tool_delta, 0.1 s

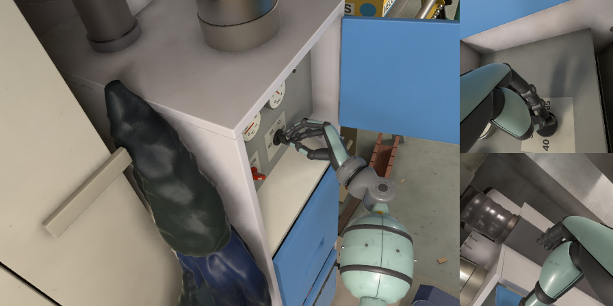R 418 386 738, -96 7 -27, -26 7 96, 96, tips 15 -12 123, 21 106 124, 4 106 125, -13 107 122. L 25 621 592, -92 14 38, -27 48 -83, 0, tips 15 -41 122, 25 -48 123, 4 -56 125, -12 -52 122. Camera 1897, -14 73 67, 98 19 0

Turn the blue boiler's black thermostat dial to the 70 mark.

R500501502 L500503506499495518500t505473486i495511494m501508496r501504498
